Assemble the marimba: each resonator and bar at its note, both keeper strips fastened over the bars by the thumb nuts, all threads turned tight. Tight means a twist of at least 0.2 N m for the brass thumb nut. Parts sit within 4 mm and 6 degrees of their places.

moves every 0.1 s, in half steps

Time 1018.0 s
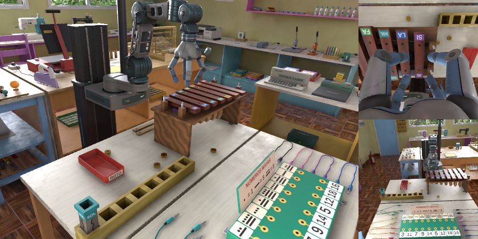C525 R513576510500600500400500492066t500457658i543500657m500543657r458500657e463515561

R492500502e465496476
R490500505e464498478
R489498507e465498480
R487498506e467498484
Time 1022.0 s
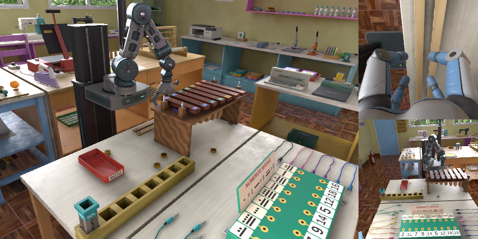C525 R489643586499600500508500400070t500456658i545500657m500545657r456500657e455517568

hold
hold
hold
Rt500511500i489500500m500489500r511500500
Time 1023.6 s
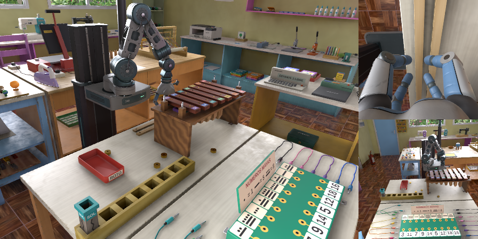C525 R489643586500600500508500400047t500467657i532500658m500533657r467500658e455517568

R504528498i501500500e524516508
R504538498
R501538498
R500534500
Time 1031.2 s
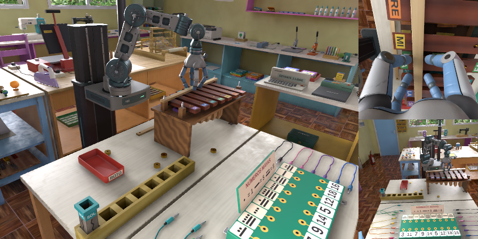C525 R524597557500600500515500401049t500466657i534500658m500534657r466500658e454517556

R477476514t500498500i501500500m500502500r498500500
R455456531501502498500
R429466550501506498500
R415496557500508500500
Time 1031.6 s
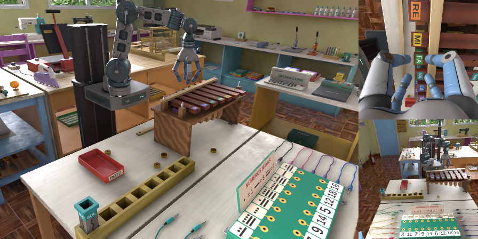C525 R514591564501600500512500401053t500464657i535500658m500536657r464500658e444515557

R416532556501506503500
R426560550501504503500
R445588539502504501500
R462602526
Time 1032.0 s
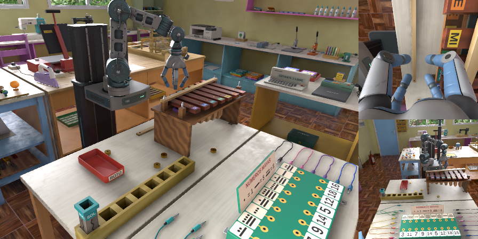C525 R500605574500600500508500400053t500464657i535500658m500536657r464500658e434514557

R477610514502502501500
R487614509
R491616506
R492612505e567524518
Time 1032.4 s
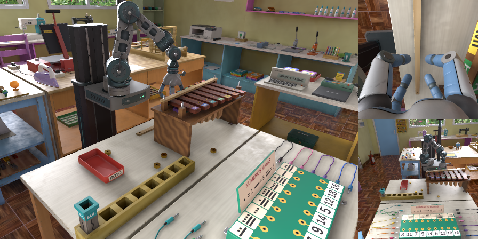C525 R497630576499600500508500400053t500464657i535500658m500536657r464500658e444515560

R493600503
R496580502
R499546502
hold
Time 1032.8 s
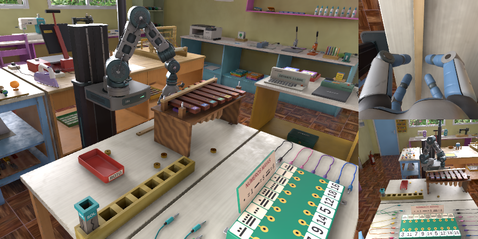C525 R496644576500600500508500400053t500464657i535500658m500536657r464500658e455520563

hold
R500500500
hold
R500508500
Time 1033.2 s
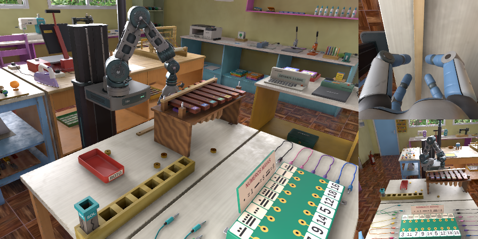C525 R496644576500600500508500400053t500464657i535500658m500536657r464500658e456520563

R499520497500502500500
R499532497
R501538498
R500536500
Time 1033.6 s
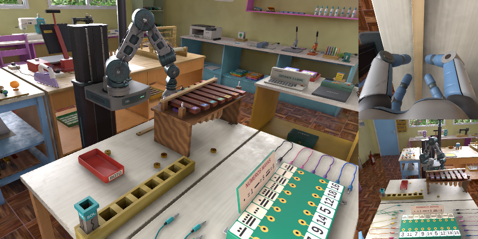C525 R496651576500600500507500400053t500464657i535500658m500536657r464500658e460523565

R500530500
R500520500
hold
R500502500
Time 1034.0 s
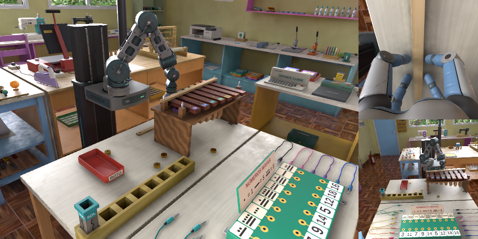C525 R496654576500600500507500400053t500464657i535500658m500536657r464500658e464525566

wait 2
Rt500505500i494500500m500495500r505500500
hold
Rt500505500i494500500m500495500r505500500
Rt500505500i494500500m500495500r505500500
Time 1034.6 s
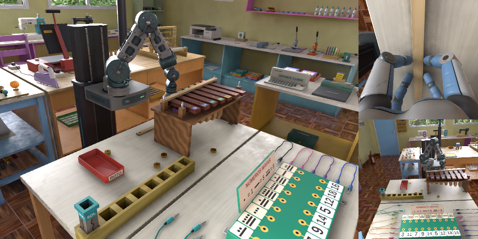C525 R496654576500600500507500400044t500469657i530500658m500532657r468500658e464525566

Rt500505500i494500500m500495500r505500500
Rt500505500i494500500m500495500r505500500
Rt500499500i499500499m500495500r502500500
Rt500506498i490500496m500492497r509500497
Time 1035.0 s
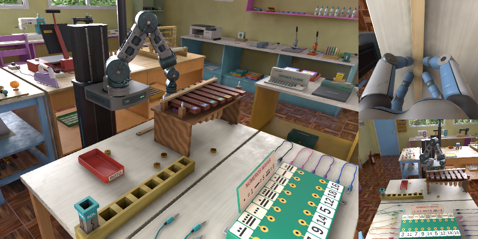C525 R496654576500600500507500400036t500472658i527500658m500527658r472500658e464525566

Rt500517492i473500486m500476488r525500488
Rt500527485i460500475m500463477r538500476
Rt500525485i461500474m500465476r538500475
Rm500466477
Rt500524486i463500474m500466476r536500475
Ri462500473m500465475
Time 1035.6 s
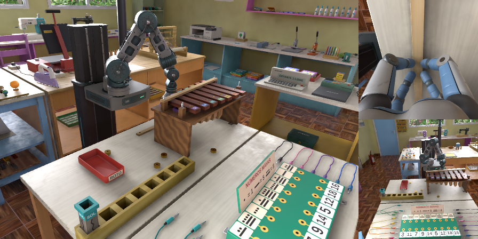C525 R496654576500600500507500400025t500477656i521500656m500521655r478500656e464524566

hold
R500500500
R501476498
R501442498
R502410497
